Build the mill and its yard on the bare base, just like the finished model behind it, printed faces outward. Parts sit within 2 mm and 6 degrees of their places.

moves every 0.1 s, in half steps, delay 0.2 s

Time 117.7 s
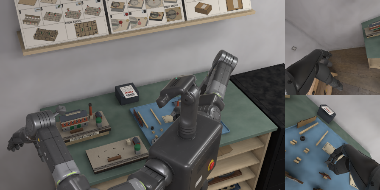C536 R557847665498600506461493592004t515537624i524556625m506557625r490540566l479539560e602731640 L410730491500600500583500444096t515512623i521394624m504394625r487393622l472396602e470710416

Rt500503500i500495500m500495500
R498496499t500502499i499499499m500499499l500500499
R498492499t501508497i499498498m500498498r500500498l500500498
R500486500t501513495i498496498m500496497r500500497l500500497
R500476500i499495498
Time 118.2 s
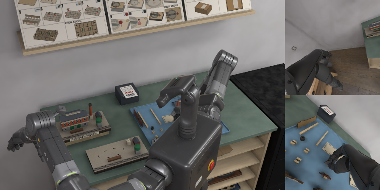C536 R556846665498600506462493592000t515538624i523553625m506554625r490540566l479539559e602730640 L410730491500600500583500444096t515512623i521394624m504394625r487393622l472396602e470710416

R498470499i499494498m499495497r500500497l501500497
R498468499m499494497r500500497e486462492
R497474501i499494498l501500498e485470494
R500484500r500500497l500500498e493482495
Re499496497
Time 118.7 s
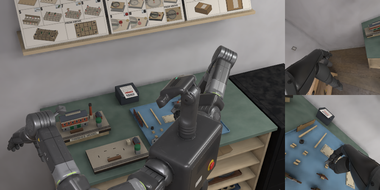C536 R556840665498600507461493592000t515540624i524553625m506553625r491540561l479539555e599722638 L410730491500600500583500444096t515512623i521394624m504394625r487393622l472396602e470710416

R499498502r500500497l500500498
hold
Rm500495498r499501498l501499500
hold
hold
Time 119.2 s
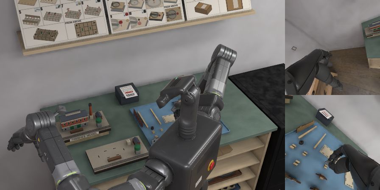C536 R557839665498600506461493592000t515540624i524553625m506553625r491540558l479539553e599722638 L410730491500600500583500444096t515512623i521394624m504394625r487393622l472396602e470710416

Rr500500499l501499501
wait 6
R489498491500492500500
R475496483500484500500
R457492469500474500500e495498502
R443488459502466501500e488496504
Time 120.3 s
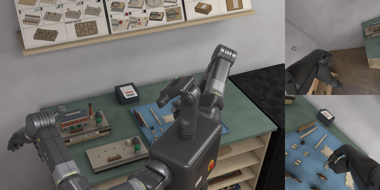C536 R554839663497600506457493590000t515540624i524553625m506553625r490540558l480538554e599722638 L410730491500600500583500444096t515512623i521394624m504394625r487393622l472396602e470710416

R424484444502454501500e482496506
R408482434502444501500e477498508
R400480428499440502500e470498509
R397480425499436502500e459498509
R394480426501434503500e452496510
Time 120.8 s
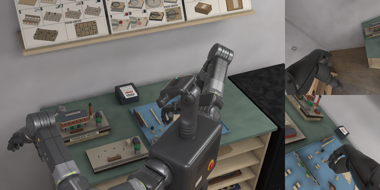C536 R535835649494600506424492565000t515540624i524553625m506553625r490540558l480538554e594721639 L410730491500600500583500444096t515512623i521394624m504394625r487393622l472396602e470710416

R394480426501434503500e442498510
R393478423499434502500e433496509
R393478423499434502500e428498507
R394482426499436502500e429506505
R396486427498436504500e429518505
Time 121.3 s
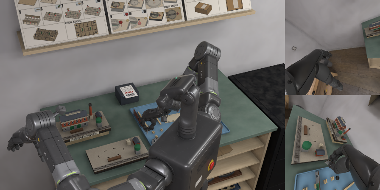C536 R508830630491600502401491513000t515540624i524553625m506553625r490540558l480538554e577720641 L410730491500600500583500444096t515512623i521394624m504394625r487393622l472396602e470710416

R407494433498442504500e436528508
R420504443498450504500e444538509
R444528462499466502500e458554513
R465546479499480502500e467560512
R483544493e467538506
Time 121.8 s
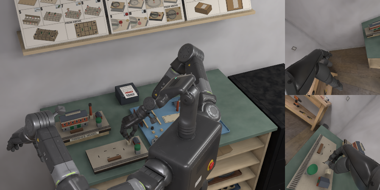C536 R486831614490600498406490468000t515540624i524553625m506553625r490540558l480538554e560727643 L409731491500600500583500444096t515512623i521394624m504394625r487393622l472396602e470710416

R494530498499496502500e461508495
R499518497e460490488
R500518496500498500500e459488485
R498516499e460492486
R500514500e466494488
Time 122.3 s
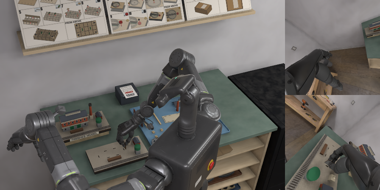C536 R484839612490599497408490463000t515540624i524553625m506553625r490540558l480538554e550730642 L409731491500600500583500444096t515512623i521394624m504394625r487393622l472396602e470710416

R502510501e476496490
Re489500495
Re498500499
Re498498499
hold
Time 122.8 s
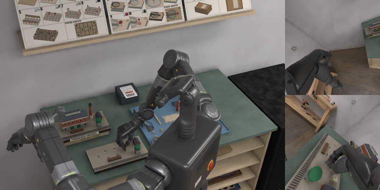C536 R483841612490599497408490463000t515540624i524553625m506553625r490540558l480538554e546729640 L409730491500600500583500444096t515512623i521394624m504394625r487393622l472396602e470710416

hold
R502498501
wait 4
R504498502
hold
hold
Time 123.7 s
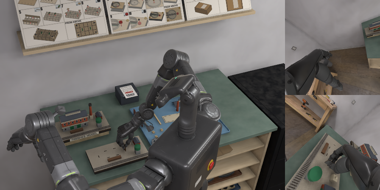C536 R484841612490599497408490463000t515540624i524553625m506553625r490540558l480538554e545729640 L409730491500600500583500444096t515512623i521394624m504394625r487393622l472396602e470710416

hold
hold
R503500499
hold
hold
R502498501
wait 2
R501500503497498501500e494500498
R500502504e489500495
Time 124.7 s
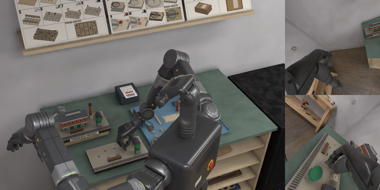C536 R484841612490599497408490463000t515540624i524553625m506553625r490540558l480538554e546729640 L409730491500600500583500444096t515512623i521394624m504394625r487393622l472396602e470710416

R500502504e491500496
Re496500498
hold
hold
hold
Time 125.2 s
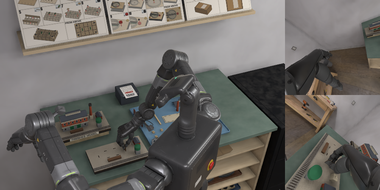C536 R484842612490599496408489462000t515540624i524553625m506553625r490540558l480538554e544729639 L409731491500600500583500444096t515512623i521394624m504394625r487393622l472396602e470710416

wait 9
R502498501
R502496501e511504505
R502492501e518504508
R502492501e520504508
R504492502e517504507
R504496500e511504505
R504500500e504500502
Re494500498
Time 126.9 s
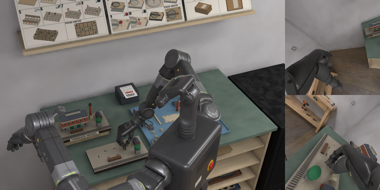C536 R484841613490599496408489462000t515540624i524553625m506553625r490540558l480538554e548730641 L409730491500600500583500444096t515512623i521394624m504394625r487393622l472396602e470710416

hold
hold
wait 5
R500500500
R499504502499500502500e483498493
R499506502e476494490
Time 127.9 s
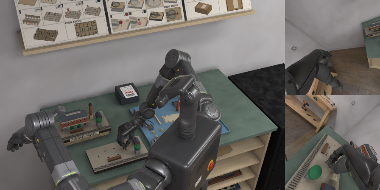C536 R484841612490599496408489462000t515540624i524553625m506553625r490540558l480538554e547730641 L409730491500600500583500444096t515512623i521394624m504394625r487393622l472396602e470710416

R499504502501500503500e482496492
hold
hold
hold
R502496501
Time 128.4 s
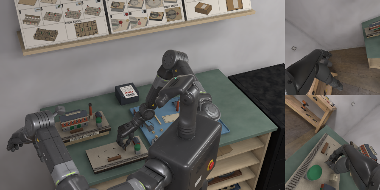C536 R484842613488599496408488462000t515540624i524553625m506553625r490540558l480538554e544729639 L409731491500600500583500444096t515512623i521394624m504394625r487393622l472396602e470710416

R502494501e511502505
R502492501e518504508
R502492501e520504508
R504494500e515504506
R505496498e511502505
Re504502502
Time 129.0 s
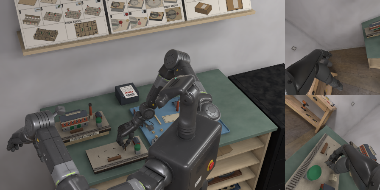C536 R484841613488599496408488462000t515540624i524553625m506553625r490540558l480538554e548730641 L409731491500600500583500444096t515512623i521394624m504394625r487393622l472396602e470710416

R503500499
hold
hold
hold
R502500501
